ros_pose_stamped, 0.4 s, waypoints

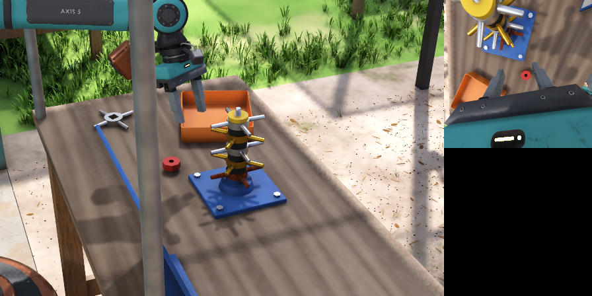R 609 -193 171, 13 -26 -96, -90 -43 0, 58. Camera 103 -1528 951, 34 78 -52, 92 -40 1
pose: {position: {x: 0.6093, y: -0.1930, z: 0.1705}, orientation: {x: 0.836, y: -0.530, z: 0.124, w: 0.077}}
gripper: {position: 0.0581}

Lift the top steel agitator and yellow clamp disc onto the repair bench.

pose: {position: {x: 0.6746, y: -0.2738, z: 0.2246}, orientation: {x: 0.878, y: -0.395, z: 0.246, w: 0.112}}
gripper: {position: 0.0627}
